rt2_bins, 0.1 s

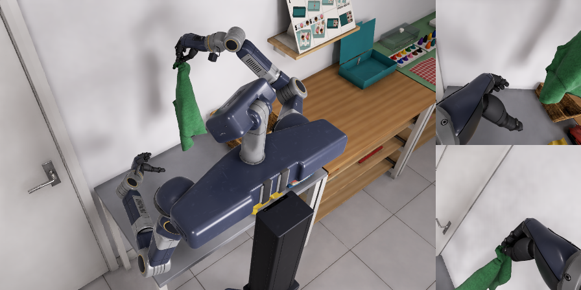R 616 -141 1503, 44 31 -85, 69 48 53, 0, tips 14 39 125, 22 49 125, 2 47 126, -12 47 122, -28 49 109. L 561 51 1095, 5 -86 -52, -100 -5 -1, 90, tips 15 6 124, 21 -99 125, 4 -99 125, -13 -100 121, -27 -98 106. Base. Camera -496 506 2389, 55 -41 -73, -60 -80 0

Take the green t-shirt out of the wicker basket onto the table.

0 128 128 128 128 128 128 254 128 128 128 128 128 128 128 128 128 128 128 128 128 128 128 131 125 126 127 128 128 17 128 128 128 128 128 128 128 128 128 128 128 128 128 128 128 128 128 128
